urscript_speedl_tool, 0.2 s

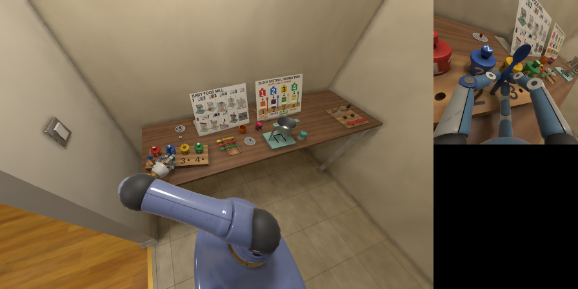R -262 698 490, 35 22 91, 93 3 -36, 11, tips 0 -19 147, 7 5 146, -12 6 145. Base. Head -14 50. Camera 786, 0 77 64, 100 0 0

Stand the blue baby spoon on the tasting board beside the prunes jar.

speedl(in_tool([-0.027, -0.001, 0.006, 0.00, 0.00, 0.00]), a=5)
rq_move(255)
set_thumb([0.000, 0.000, 0.000])
set_index([0.000, 0.000, 0.000])
set_middle([0.000, 0.000, 0.000])
set_base([0.000, 0.000, 0.00])
set_head([0.00, 0.00])
